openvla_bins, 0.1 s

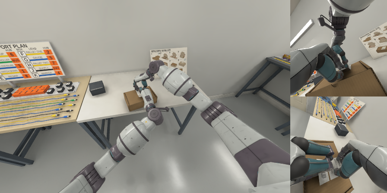R -40 -61 821, -1 70 71, -94 -25 23, 31, tips 21 32 153, 30 83 154, 6 83 154. L -12 -19 762, -27 -11 96, 30 93 19, 23, tips 22 -33 153, 30 -76 155, 5 -77 155. Base. Head -7 45. Camera 1483, 0 -71 -71

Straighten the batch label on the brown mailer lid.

128 128 128 128 128 128 66 128 128 128 128 128 128 128 128 128 128 128 127 128 128 128 55 128 128 128 128 128 128 128 128 128 128 128 128 128 128
